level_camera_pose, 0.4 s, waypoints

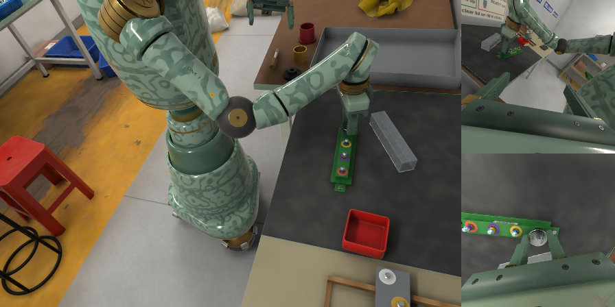R 197 638 623, 1 100 -1, -2 1 100, 35. L 34 483 933, -3 28 -96, -95 -31 -6, 110. Base. Camera 682, -14 74 66, 98 18 0
R549660406501600499498501600035 L508621483497528404405469494110 B500500500

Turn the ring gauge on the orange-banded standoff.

R549659406500600499424501565047
